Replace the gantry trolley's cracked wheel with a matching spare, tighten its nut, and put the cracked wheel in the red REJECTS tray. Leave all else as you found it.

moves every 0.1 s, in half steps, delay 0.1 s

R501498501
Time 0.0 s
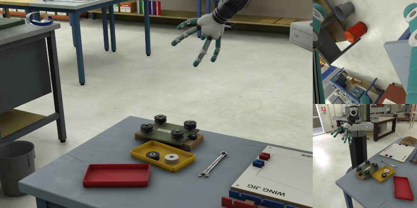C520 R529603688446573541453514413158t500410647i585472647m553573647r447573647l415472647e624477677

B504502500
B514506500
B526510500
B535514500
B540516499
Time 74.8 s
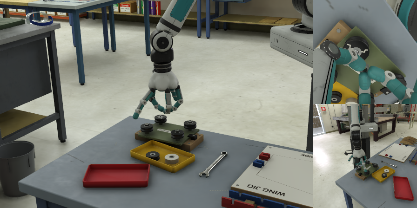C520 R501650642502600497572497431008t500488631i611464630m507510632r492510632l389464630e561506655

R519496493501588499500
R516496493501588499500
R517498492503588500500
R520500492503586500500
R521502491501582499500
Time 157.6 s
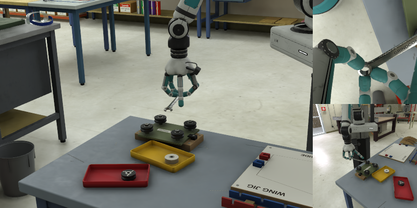C520 R513645670500600499405500531015t500486632i611464631m509513632r491513632l390465632e570496668

R468510580501494501500
R480526552
R491538525
R497534508
R500520500
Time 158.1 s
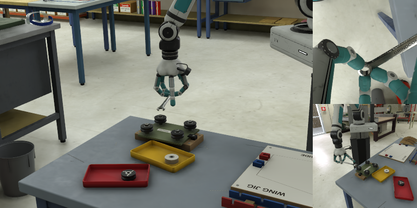C520 R507652686500600500404500528015t500486632i611464631m509513632r491513632l390465632e564503677

R501508499
hold
hold
R503498500
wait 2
R503498497
hold
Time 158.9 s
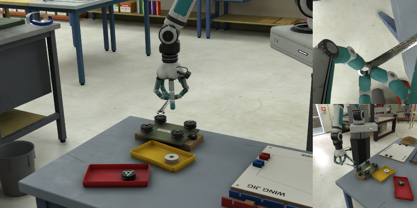C520 R507654685500600500404500528015t500486632i611464631m509513632r491513632l390465632e562505677

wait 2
R501498499
R502500496
R502500493
R502500490
R500500489
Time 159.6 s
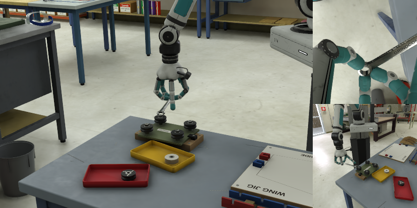C520 R507654684500600500404500528015t500486632i611464631m509513632r491513632l390465632e562505677

R499500490
R499498490
R502498490
R503500492
R503500492
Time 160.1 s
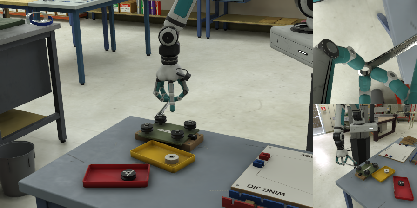C520 R507654681500600500404500528015t500486632i611464631m509513632r491513632l390465632e561505675

R502498493
R502498496
hold
hold
R513498496500510500500
